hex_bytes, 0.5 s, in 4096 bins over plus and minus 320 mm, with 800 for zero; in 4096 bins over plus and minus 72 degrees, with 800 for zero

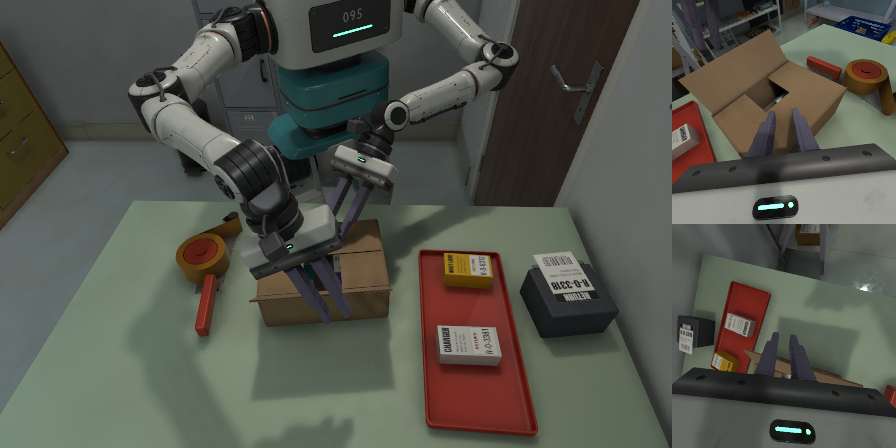R -34 548 357, 36 92 -18, -93 35 -10, 20. L -42 615 585, -48 61 -64, -80 0 60, 30. Base. Camera 736, -4 71 70, 100 6 0

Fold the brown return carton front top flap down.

6F481C81B800800800D79800800800800800800C3A800800800
